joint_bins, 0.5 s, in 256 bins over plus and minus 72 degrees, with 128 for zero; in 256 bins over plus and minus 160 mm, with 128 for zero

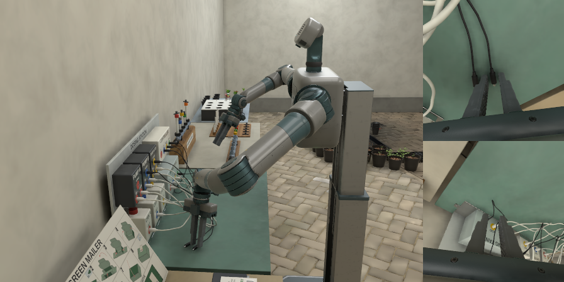R joints 58 88 -81 126 70 -37 8, 498 -399 195, 47 33 -82, -58 82 0, 22. L joints 64 50 -99 111 51 -80 132, 515 325 25, 11 22 -97, -88 48 1, 22. Torso joints 826. Base. Camera 288 1671 887, 11 -94 -31, -99 -11 -3

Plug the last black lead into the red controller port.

128 128 128 128 128 128 128 44 127 127 128 127 127 129 128 44 128 128 128 128
